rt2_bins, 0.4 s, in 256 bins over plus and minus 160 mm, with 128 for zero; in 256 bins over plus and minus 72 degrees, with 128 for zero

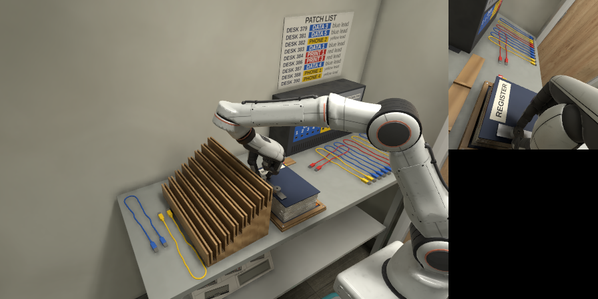R 522 233 117, 0 0 -100, -26 -96 0, 7, tips 18 45 176, 23 84 178, 10 64 89, -14 61 79, -31 59 72. Base. Camera -99 696 705, 76 -37 -53, -45 -89 -1

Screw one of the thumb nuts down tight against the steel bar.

0 128 129 128 128 128 109 255 128 128 128 128 128 128 128 128 128 128 128 128 128 128 128 128 128 128
